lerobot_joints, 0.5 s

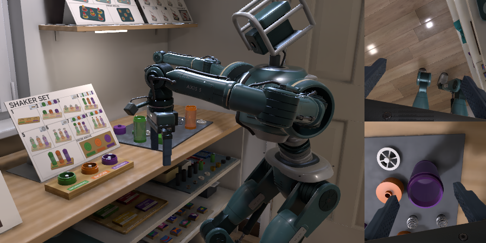R joints 61 98 -57 52 90 -96 -10, 227 -764 135, 0 0 -100, -58 -82 0, 80. L joints 107 41 -93 88 103 -98 47, 502 212 199, 0 0 -100, 0 -100 0, 110. Torso joints 274. Base. Camera 752 1104 558, -32 -91 -28, -95 33 1
{"right_j1.pos": 61.3, "right_j2.pos": 98.1, "right_j3.pos": -57.0, "right_j4.pos": 51.6, "right_j5.pos": 90.3, "right_j6.pos": -96.1, "right_j7.pos": -10.1, "right_grip.pos": 73, "left_j1.pos": 107.0, "left_j2.pos": 40.9, "left_j3.pos": -93.4, "left_j4.pos": 87.8, "left_j5.pos": 102.6, "left_j6.pos": -98.2, "left_j7.pos": 47.5, "left_grip.pos": 100, "t1.pos": 274.0, "forward.pos": 0.0, "left.pos": 0.0, "turn_left.pos": 0.0}

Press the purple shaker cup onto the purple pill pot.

{"right_j1.pos": 59.1, "right_j2.pos": 98.6, "right_j3.pos": -65.8, "right_j4.pos": 52.6, "right_j5.pos": 97.4, "right_j6.pos": -87.8, "right_j7.pos": -9.9, "right_grip.pos": 37, "left_j1.pos": 107.0, "left_j2.pos": 40.9, "left_j3.pos": -93.4, "left_j4.pos": 87.8, "left_j5.pos": 102.6, "left_j6.pos": -98.2, "left_j7.pos": 47.5, "left_grip.pos": 100, "t1.pos": 274.0, "forward.pos": 0.0, "left.pos": 0.1, "turn_left.pos": 0.0}
